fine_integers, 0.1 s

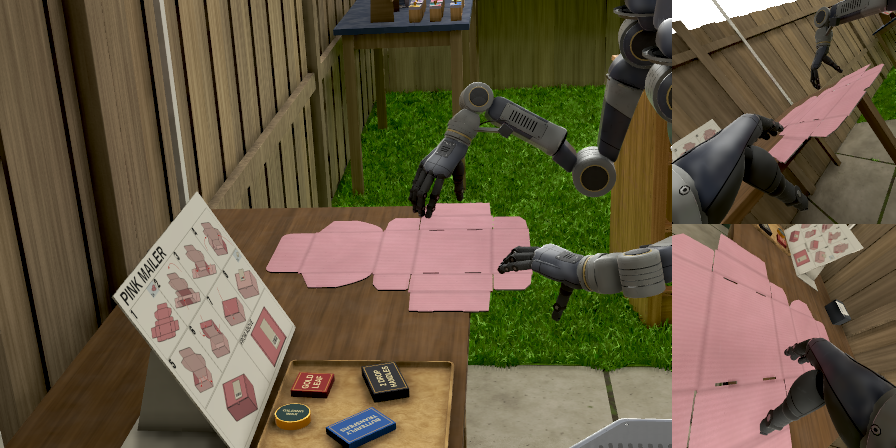R 500 -139 840, 10 -7 -99, 58 82 -1, 96, tips 15 -12 123, 21 106 124, 4 107 125, -13 107 122, -28 104 102. L 324 274 827, 47 -39 -80, -63 48 -61, 96, tips 15 12 123, 21 -106 124, 4 -107 125, -13 -107 122, -28 -104 102. Base. Camera 391 1927 1595, 16 -92 -36, -99 -14 -7
50048,-13867,83966,9185,28841,-644,9600,1498,-1215,12302,2102,10599,12411,422,10672,12540,-1255,10670,12162,-2816,10436,10223,32384,27396,82743,-12112,24718,-8492,9600,1502,1233,12297,2104,-10580,12414,383,-10679,12496,-1253,-10689,12155,-2814,-10438,10221,0,0,0

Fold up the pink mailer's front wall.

50037,-11728,83611,6983,29257,-498,9600,1492,-1200,12307,2112,10562,12425,427,10666,12546,-1256,10666,12164,-2816,10434,10224,30075,26738,81414,-10876,24288,-9817,9600,1506,1199,12309,2109,-10567,12423,396,-10631,12490,-1254,-10690,12154,-2814,-10437,10222,-1,1,1
